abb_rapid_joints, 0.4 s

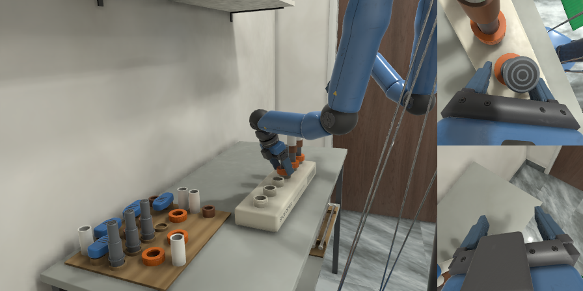R joints 24 -3 131 0 -83 0, 489 -397 348, 65 -29 -71, -40 -91 0, 94. L joints -7 6 82 27 -92 81, 442 72 101, -12 -44 -89, -96 26 0, 70. Torso joints 802. Base. Camera -314 1080 542, 71 -65 -27, -68 -73 -5
T_ROB_R: MoveAbsJ [24.1,-3.3,130.9,0.2,-82.6,-0.3], vmax, fine, tool0;
T_ROB_R: g_MoveTo 94.0;
T_ROB_L: MoveAbsJ [-6.8,6.0,81.7,26.7,-91.7,81.4], vmax, fine, tool0;
T_ROB_L: g_MoveTo 69.8;
Set_torso [802.1];
Set_base [0.0,0.0,0.0];

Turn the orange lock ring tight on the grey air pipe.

T_ROB_R: MoveAbsJ [24.0,-3.4,130.9,0.1,-82.6,-0.2], vmax, fine, tool0;
T_ROB_L: MoveAbsJ [-11.7,-7.9,97.0,19.5,-69.9,132.5], vmax, fine, tool0;
